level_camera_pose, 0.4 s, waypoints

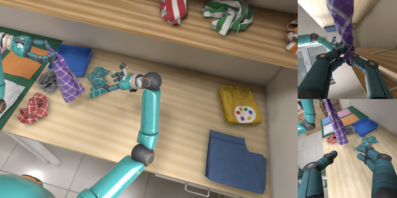R -127 746 553, -75 56 37, 54 18 82, 49, tips 0 -34 146, 12 33 147, -12 33 147. L -361 654 618, 95 32 -4, 12 -24 96, 0, tips 0 3 142, 12 -7 145, -12 -1 143. Base. Camera 1842, 5 84 53, 100 -6 0
R468687388425556537554518582049t500500500i500500500m500500500 L410664405595532496512476596000t500500500i500500500m500500500 B500500500

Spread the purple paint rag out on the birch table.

R465689388426553542558516580049t500501500m500499500 L410663405595532502507476597000t500480487i500520489m500514492
